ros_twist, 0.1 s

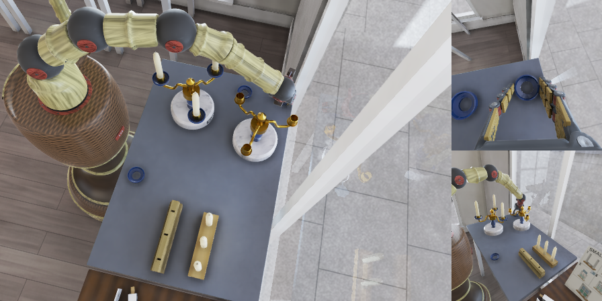R 733 405 29, 1 47 -88, 100 0 1, 61. Camera 762 -411 1247, -11 38 -92, 92 39 5

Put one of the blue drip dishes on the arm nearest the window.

twist: {linear: {x: -0.001, y: -0.001, z: 0.040}, angular: {x: 0.00, y: 0.00, z: 0.00}}
gripper: {position: 0.051}
